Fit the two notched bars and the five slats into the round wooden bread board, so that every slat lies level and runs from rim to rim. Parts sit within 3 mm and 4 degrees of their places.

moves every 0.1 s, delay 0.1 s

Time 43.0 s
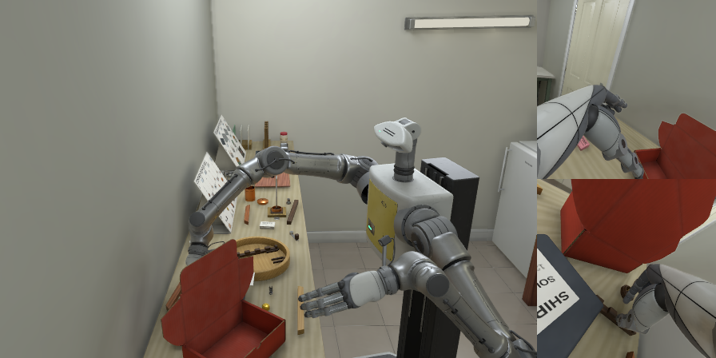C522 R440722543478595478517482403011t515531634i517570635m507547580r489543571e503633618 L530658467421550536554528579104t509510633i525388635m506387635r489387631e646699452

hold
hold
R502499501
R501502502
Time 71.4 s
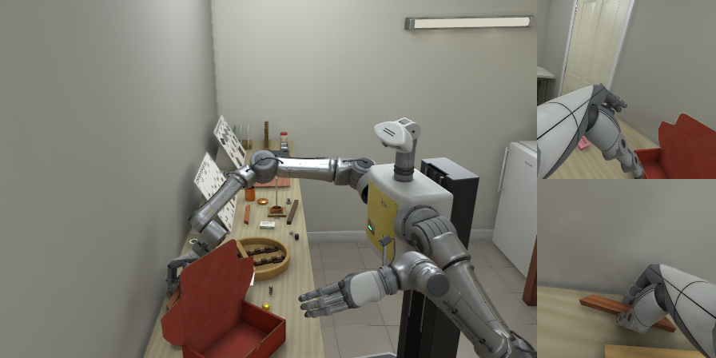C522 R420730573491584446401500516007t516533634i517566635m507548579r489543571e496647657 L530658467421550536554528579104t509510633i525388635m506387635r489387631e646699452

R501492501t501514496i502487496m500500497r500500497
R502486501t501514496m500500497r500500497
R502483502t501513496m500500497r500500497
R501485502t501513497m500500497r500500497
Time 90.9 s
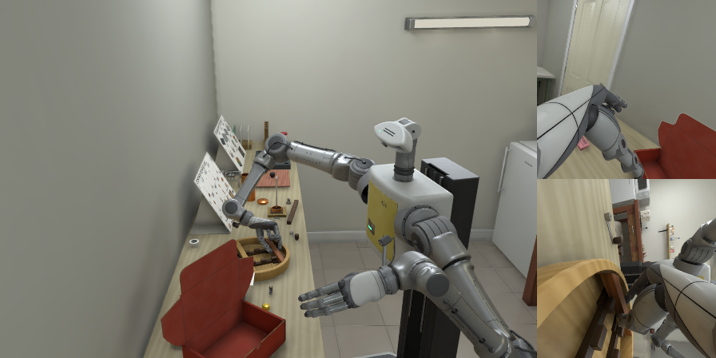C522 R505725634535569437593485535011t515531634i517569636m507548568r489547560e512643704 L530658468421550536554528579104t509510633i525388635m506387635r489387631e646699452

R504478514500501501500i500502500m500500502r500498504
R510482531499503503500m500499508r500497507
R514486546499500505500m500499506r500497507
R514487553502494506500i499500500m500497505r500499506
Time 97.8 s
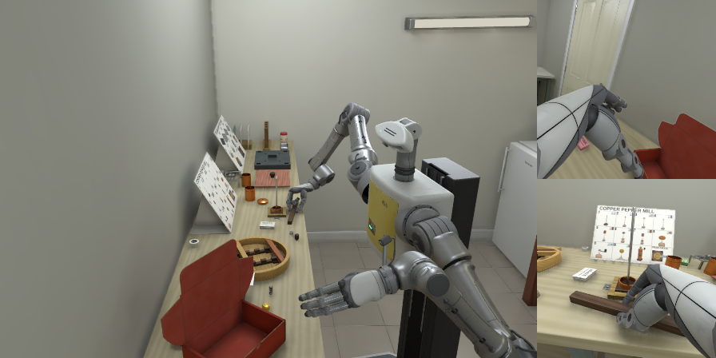C522 R528730733474582450404481519007t516533634i517566635m507547578r489543570e597619740 L530658468421550536554528579104t509510633i525388635m506387635r489387631e646699452

R500499500t501514496m500500497r500500497
R500495500t501514496m500500497r500500497
R500490500t501513497i502489497m500500497r500500497
R501485500t501508498i501494499m500500497r500500497
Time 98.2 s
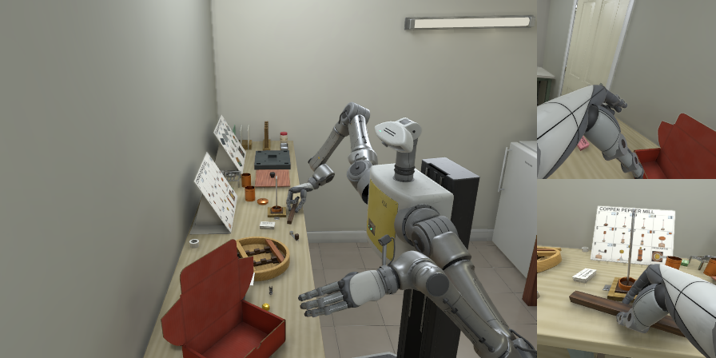C522 R527729733474582450404481519006t516533634i517565635m507547574r489543566e598618739 L530658468421551536554528579104t509510633i525388635m506387635r489387631e645699452

R502483499t501507498i501495499m500500497r500501497
R502489499t501507498i501494498m500500497
R501495500t501509497i501492497m500500497r500501498
Rt501511497i501490497m500500497r500501498
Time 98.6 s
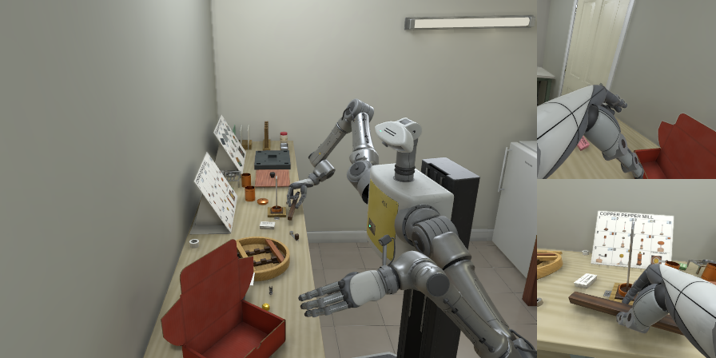C522 R528724733474582450404481519007t516533634i517566635m507548571r489544563e601615737 L530658468421550536554528579104t509510633i525388635m506387635r489387631e645699452

Rt501512497i501489497m500501497
Rt501513496i502488496r500501499
Rt501515496i502486496r500501499
Rt501515496
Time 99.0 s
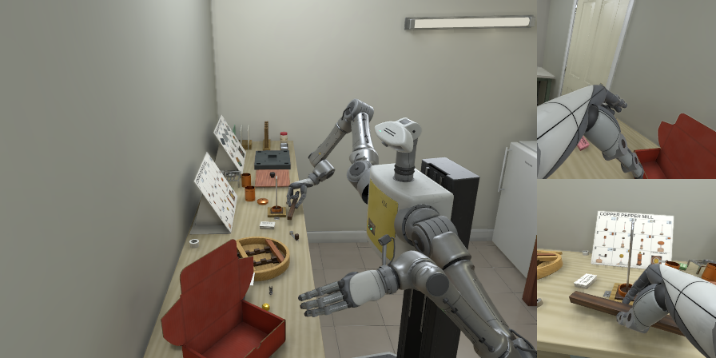C522 R528724733474582450404481519007t516534634i517565635m507548568r489546561e601615737 L530658468421550536554528579104t509510633i525388635m506387635r489387631e645699452

R501500499t501515496i502487496
Rt501514496
Rt501514496
Rt501514496
Rt501514495
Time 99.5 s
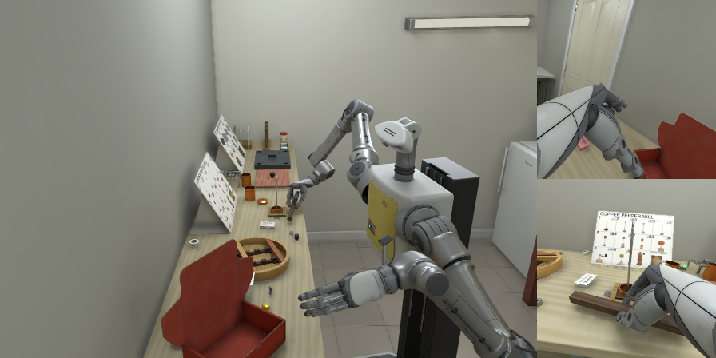C522 R528724733474582450404481519007t516534634i517565636m507548568r489546561e601615737 L530658468421550536554528579104t509510633i525388635m506387635r489387631e646699452

R501493500t501514495
R501482500t501514496
R501474496504498502500t501514496
R500473491509497505500t501514496
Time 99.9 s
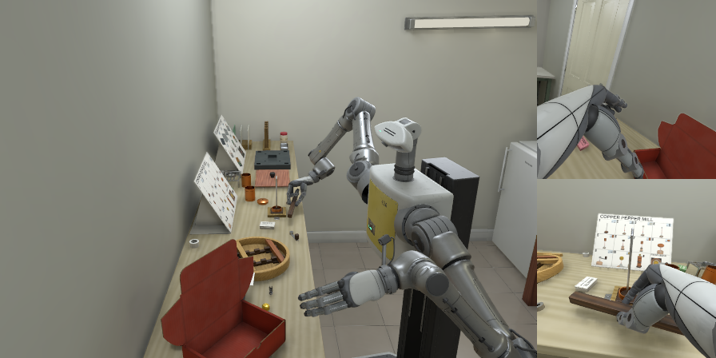C522 R528720733474583450404481519007t516534634i517565636m507548568r489546561e602613736 L530658468421551536554528579104t509510633i525388635m506387635r489387631e646699452

R498475487513495508500t501515496e520486489
R497477485514493510500t501515496e519489490
R497480485514491510500t501514496e516492492
R496483485513491510500t501514496e511493493
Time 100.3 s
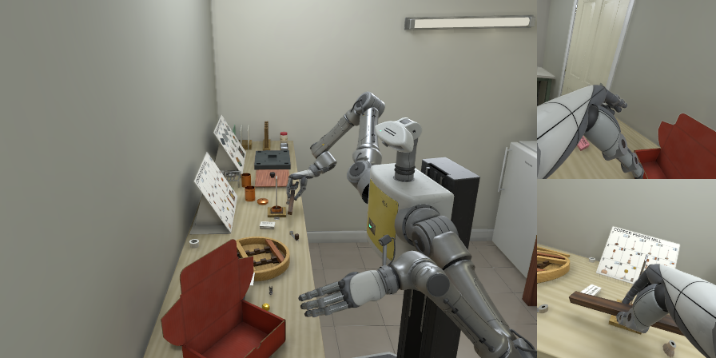C522 R526709727467588466406465503007t516534634i517565636m507548568r489546561e612606730 L530658468421550536554528579104t509510633i525388635m506387635r489387631e646699452

R496484484512490510500t501514496
R497485483511489510500t501514496
R497485483511488510500t501514496e506498497
R496487483510488511500t501514496e503498498
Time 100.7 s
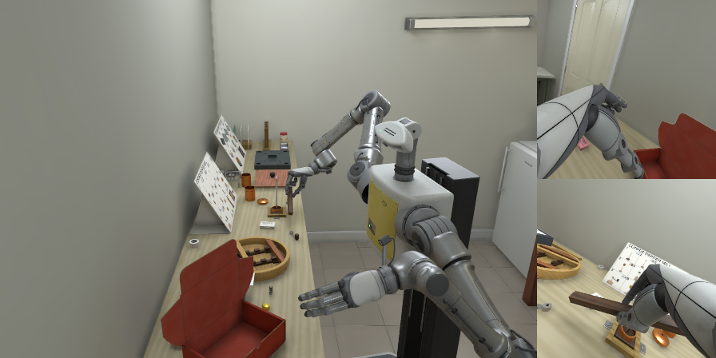C522 R524703721458588476413454481007t516534634i517565636m507548568r489546561e616605728 L530658468421550536554528579104t509510633i525388635m506387635r489387631e646699452

R496488482509488511500t501514496
R495488482509487511500t501514496
R495487481508487512500t501514496
R495488479507487512500t501514496
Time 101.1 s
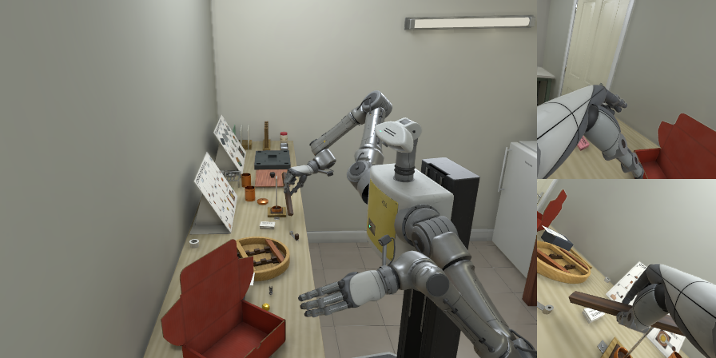C522 R521697713448583479427445459007t516534634i517565636m507548568r489546561e619606728 L530658468421550536554528579104t509510633i525388635m506387635r489387631e645699452

R494489477506486512500t501514496
R492490475506486511500t501514496
R490490470505486511500t501514496
R488490464504485511500t501514496
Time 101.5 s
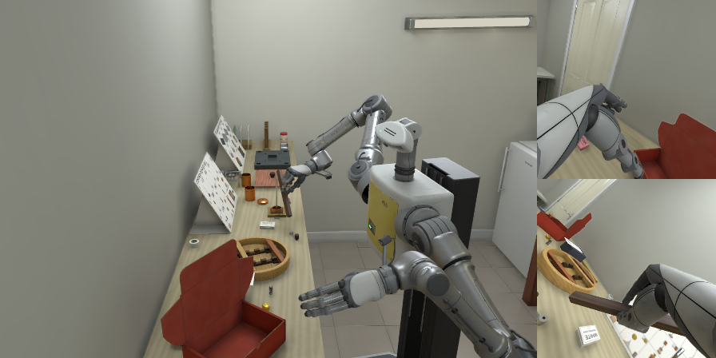C522 R517693702440576476447439441007t516534634i517565636m507548568r489546561e618610731 L530658468421550536554528579104t509510633i525388635m506387635r489387631e646699452

R486492458503486509500t501514496
R483495453502489505500t501514496
R481498451501494500500t501514496
R481501449501499495500t501514496e472513512
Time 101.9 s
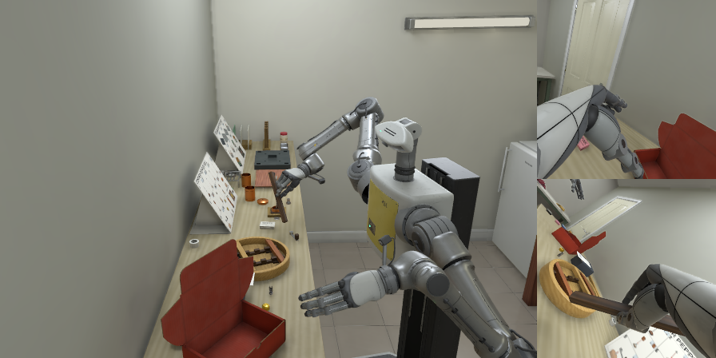C522 R510691685438572469462438432007t516534634i517565636m507548568r489546561e612614735 L530658468421550536554528579104t509510633i525388635m506387635r489387631e646699452

R481503449500503490500t501514496e468515512
R481506452500505486500t501514496e460515510
R482508456499506484500t501514496
R484509461499507483500t501514496
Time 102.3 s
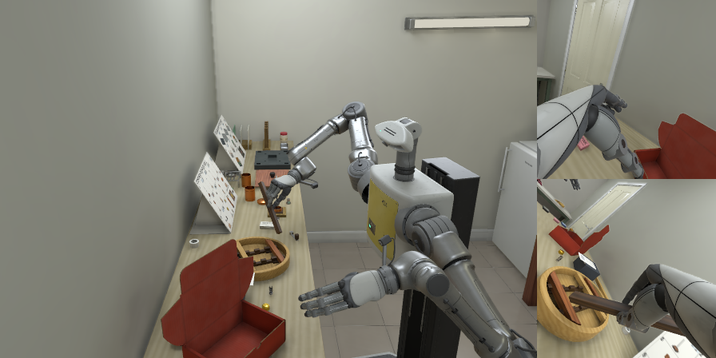C522 R500694662451583472447446434007t516534634i517565636m507548568r489546561e592621740 L530658468421551536554528579104t509510633i525388635m506387635r489387631e646699452

R486510467498507482500t501514496
R487510470497507482500t501514496
R488510473496507482500
R488510475496507483500
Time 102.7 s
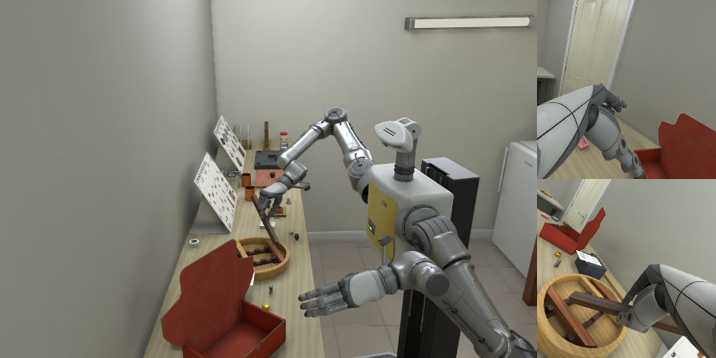C522 R495699648472592472429461442007t516534634i517565636m507548568r489546561e572627740 L530658468421551536554528579104t509510633i525388635m506387635r489387631e646699452

R488511477496507483500
R488511478495507484500
R489512479494507484500
R490513480493507484500
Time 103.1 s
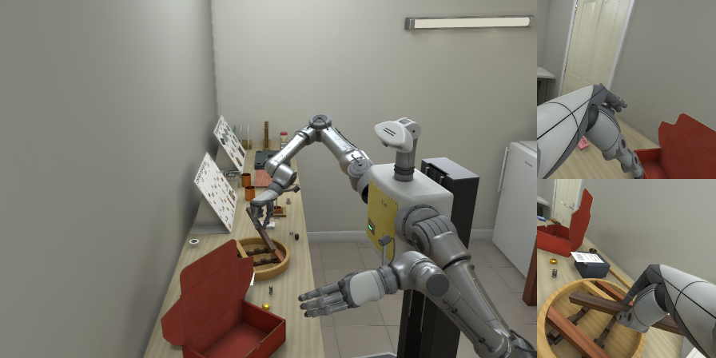C522 R490705638493594467415477452007t516534634i517565636m507548568r489546561e556633737 L530658468421551536554528579104t509510633i525388635m506387635r489387631e646699452

R491513482492507484500t502512496i502489496
R491514483492506485500t501508498i501493498
R492514485492506487500t501507498i501494498
R494514487493506489500m500500501r500500501
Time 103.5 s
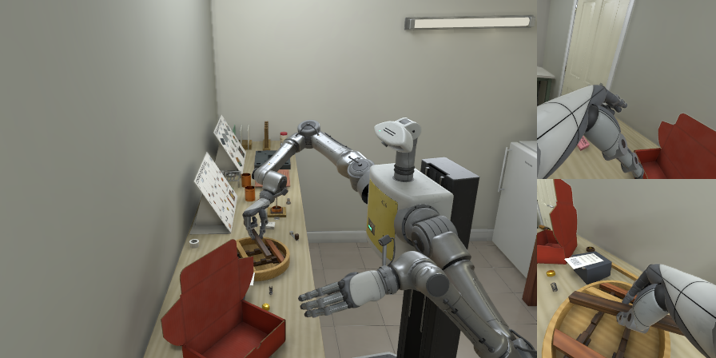C522 R487711630510589456408492462007t516534634i517566635m507548568r489546561e544639733 L530658468421551536554528579104t509510633i525388635m506387635r489387631e646699452

R496514491494504492500i501494498m500500502
R498516494496502495500
R499513498498501498500r500500501e491505494
Re495500496
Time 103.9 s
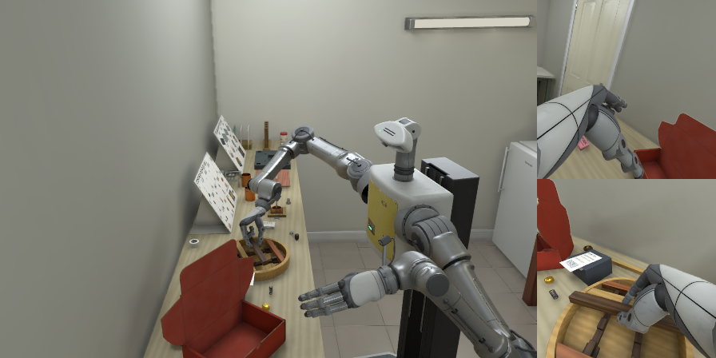C522 R485717627516585450406498466007t516534634i517566635m507548570r489546562e540643731 L530658468421550536554528579104t509510633i525388635m506387635r489387631e646699452

R501500501500501500500i501493498
Rt501506499
hold
hold
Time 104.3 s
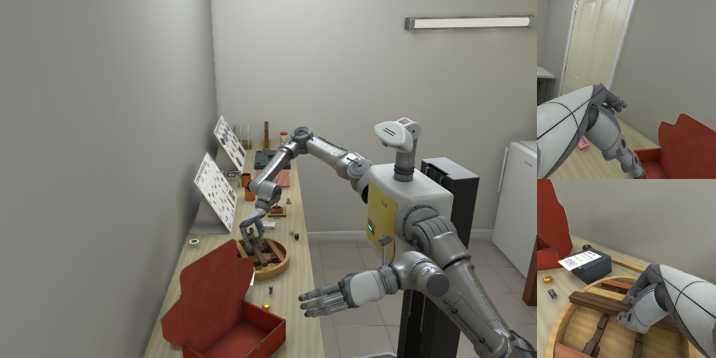C522 R485718627516585450406498467007t516533634i517566635m507548570r489546562e540643731 L530658468421550536554528579104t509510633i525388635m506387635r489387631e646699452

Ri500494498
hold
hold
hold
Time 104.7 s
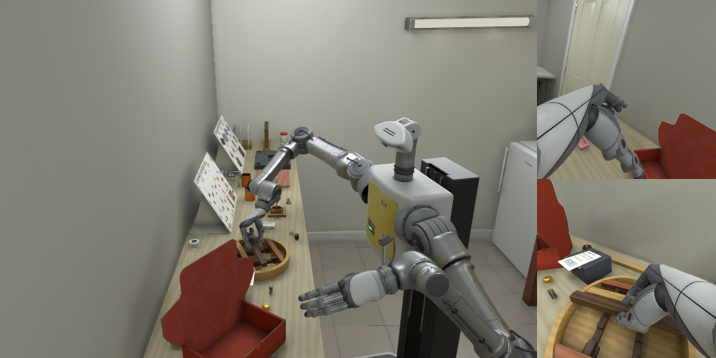C522 R485718627516585450406498467008t516533634i517566635m507548570r489546562e539643731 L530658468421550536554528579104t509510633i525388635m506387635r489387631e646699452

R500503501501499498500
R499507501502499496500
R500506499502500497500
R501503498501500499500
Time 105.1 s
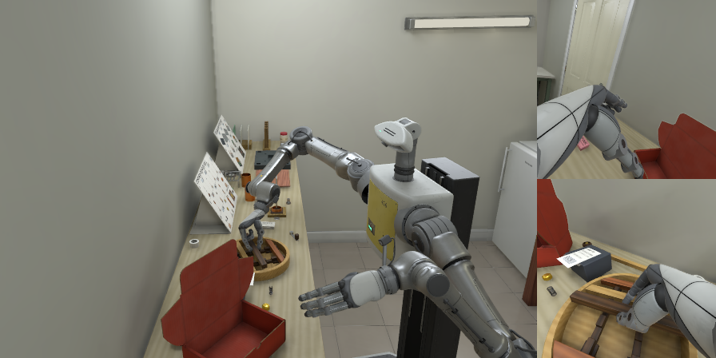C522 R485720627519585452406503467008t516533634i517566635m507548570r489546562e538644730 L530658468421550536554528579104t509510633i525388635m506387635r489387631e646699452

R502502499499500499500
R501502501498500499500
R500503502498500500500
R500504502
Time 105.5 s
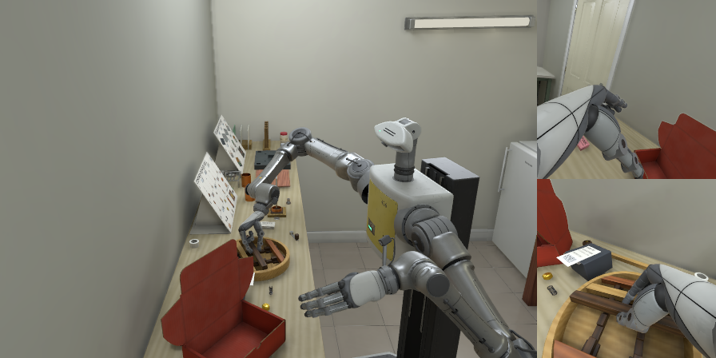C522 R485721627520584450406503466008t516533634i517566635m507548570r489546562e538645730 L530658468421550536554528579104t509510633i525388635m506387635r489387631e646699452

R501504501
R501503500
R499502499
R498501499
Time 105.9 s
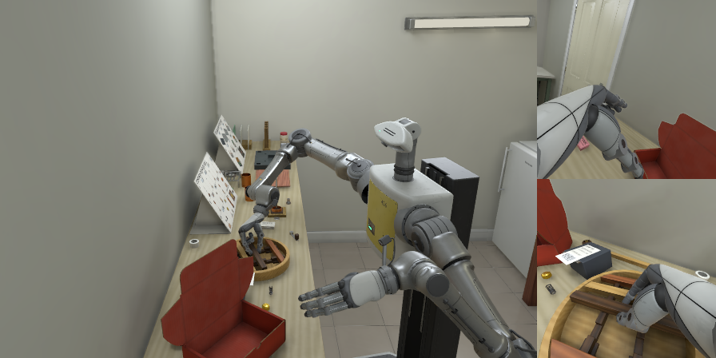C522 R485723626520584450406503466008t516533634i517566635m507548570r489546562e538646730 L530658468421550536554528579104t509510633i525388635m506387635r489387631e646699452

R500501501498500504500
R503502502496500509500
R504503502496500509500t502510498i501494499
R503503501497500507500t502508498i501495499
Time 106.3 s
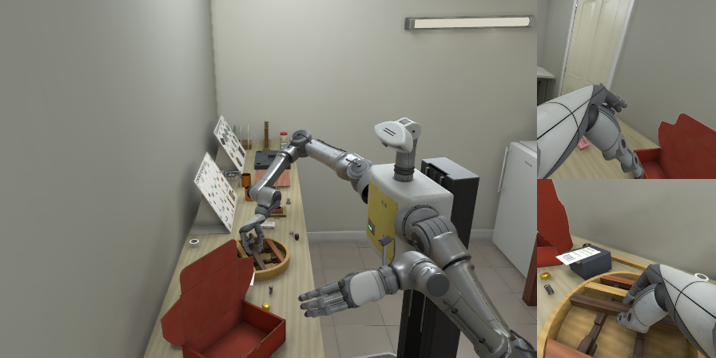C522 R485724627513584447406493466008t516533634i517566635m507548570r489546562e539647731 L530658468421550536554528579104t509510633i525388635m506387635r489387631e646699452

R502503501499500504500
Rt502508498
Rt502507498
hold
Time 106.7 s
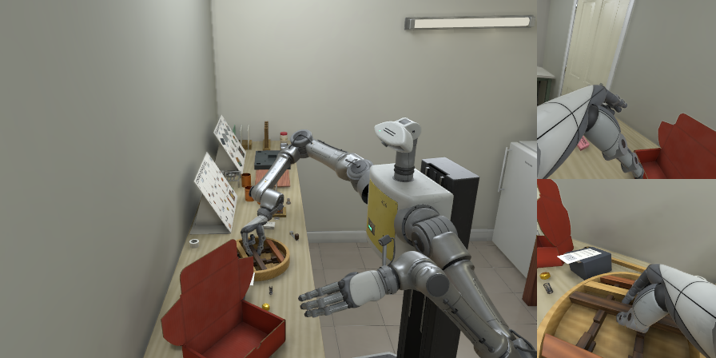C522 R485725627510584446406489467007t516533634i517566635m507548570r489546562e539648731 L530658468421550536554528579104t509510633i525388635m506387635r489387631e646699452

Rt501506499i500496499
R502499500t500502500i500499500
Rt500499500i500501500
R502499501
Rt500499500i500501500
Rt500499500
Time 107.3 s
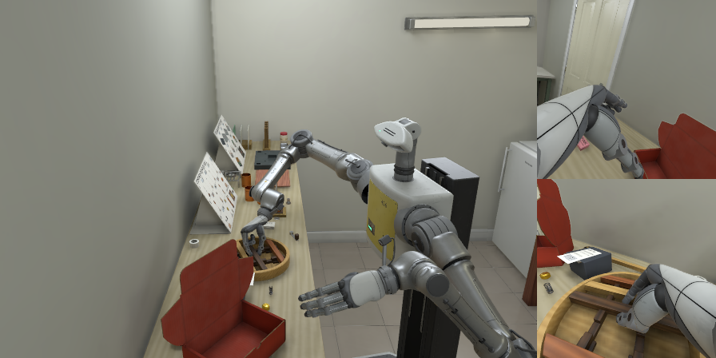C522 R485725627510584446406489467010t515532635i517567636m507548570r489546562e540648731 L530658468421550536554528579104t509510633i525388635m506387635r489387631e646699452

Rt500497500i500503500
hold
Rm500500502r500499502
R502496500t500500499m500501504r500498505
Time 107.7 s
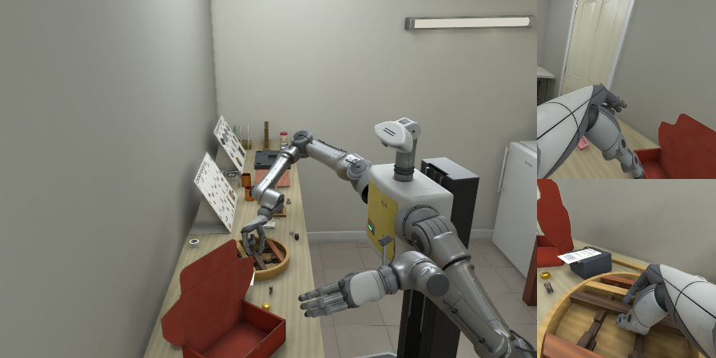C522 R485725627510584446406489466014t515529635i517570636m507548570r489546562e540648731 L530658468421550536554528579104t509510633i525388635m506387635r489387631e646699452

R502486500t500501500i499501500m500499507r500498507
R497477498m499500504
R486474492500502499500m499500503r500499504
R474476484500504498500m500500502
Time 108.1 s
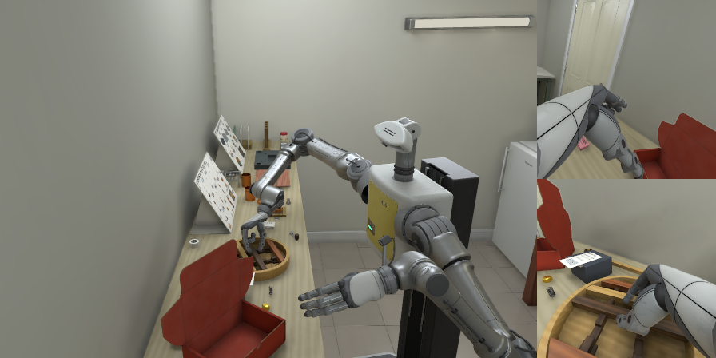C522 R484718626510584446406489467013t515530634i516571636m507548576r489544569e540644731 L530658468421550536554528579104t509510633i525388635m506387635r489387631e646699452

R464482478500506498500e472500479
R458489475501507498500m500500502r500500501
R456494474501507498500m500500502
R456497473501507498500
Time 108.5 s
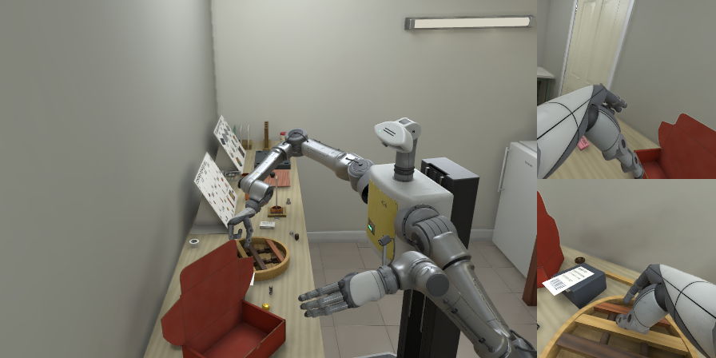C522 R468712617508584446403493475013t515530635i516571636m507548578r489543571e527646721 L530658468421551536554528579104t509510633i525388635m506387635r489387631e646699452

R456500474500508498500
R456504474500508498500m500499501
R457508475501507499500
R460511477501507499500
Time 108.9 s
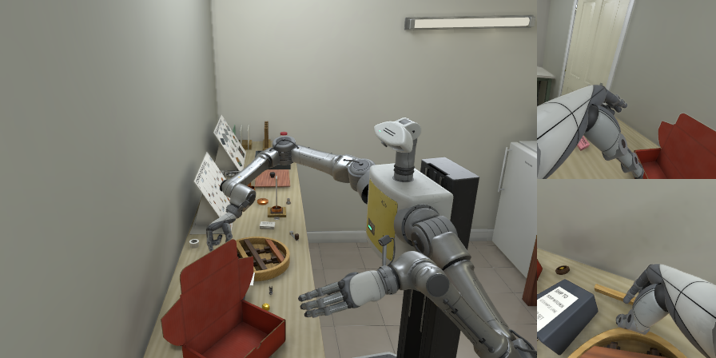C522 R449713605507584446401498484013t515530635i516571636m507547580r489543571e514651707 L530658468421551536554528579104t509510633i525388635m506387635r489387631e646699452

R467515482500506499500e479510467
R475517486500505499500e485511474
R484517491
R491516497500502501500
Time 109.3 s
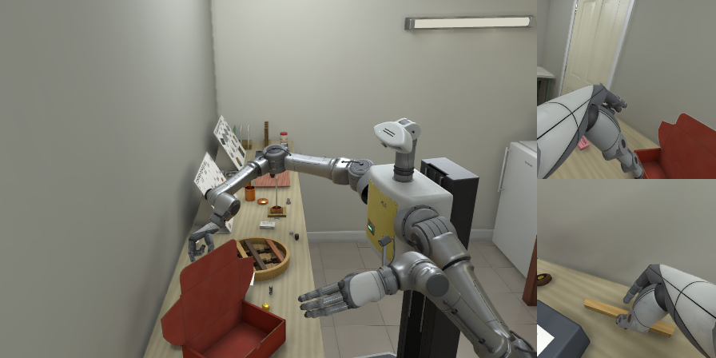C522 R437718598505584446400501491013t515530635i516571636m507547580r489543571e508654698 L530658467421551536554528579104t509510633i525388635m506387635r489387631e646699452

R497510500
hold
hold
hold
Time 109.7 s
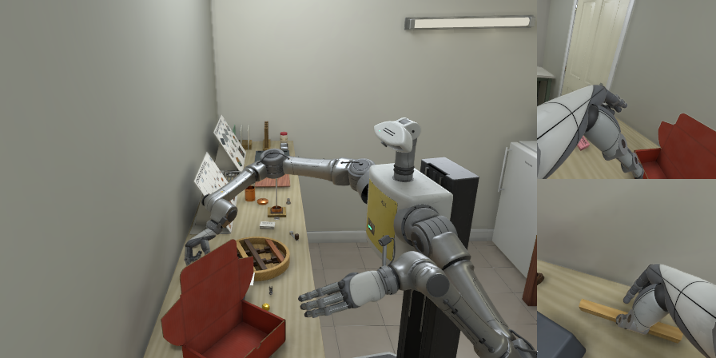C522 R434723597504584446400500492013t515530635i516571636m507547580r489543571e506657695 L530658468421550536554528579104t509510633i525388635m506387635r489387631e646699452

hold
R501505503
R502511504t499497500i500503500
R503514503t499496500i500504500
